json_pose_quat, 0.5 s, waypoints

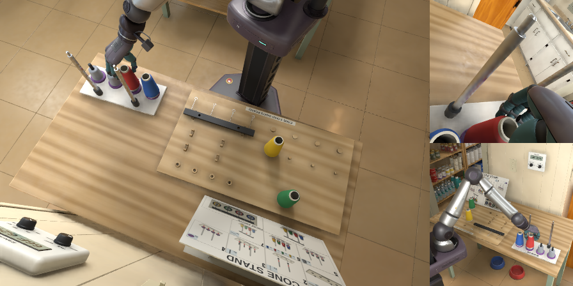R 555 -217 119, 1 1 -100, 96 -29 1, 37, tips 15 20 124, 21 73 126, 4 73 125, -12 67 122, -27 69 109. Base. Camera 764 361 871, -27 -20 -94, -65 76 2
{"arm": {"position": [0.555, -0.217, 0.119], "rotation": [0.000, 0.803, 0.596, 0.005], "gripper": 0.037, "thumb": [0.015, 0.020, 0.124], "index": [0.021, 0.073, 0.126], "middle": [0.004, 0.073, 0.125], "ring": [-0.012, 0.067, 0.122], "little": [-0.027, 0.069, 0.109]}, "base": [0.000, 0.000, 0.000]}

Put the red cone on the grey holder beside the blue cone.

{"arm": {"position": [0.554, -0.218, 0.107], "rotation": [0.001, 0.803, 0.596, 0.005], "gripper": 0.042, "thumb": [0.015, 0.017, 0.124], "index": [0.021, 0.076, 0.125], "middle": [0.003, 0.076, 0.125], "ring": [-0.012, 0.071, 0.122], "little": [-0.027, 0.073, 0.109]}}
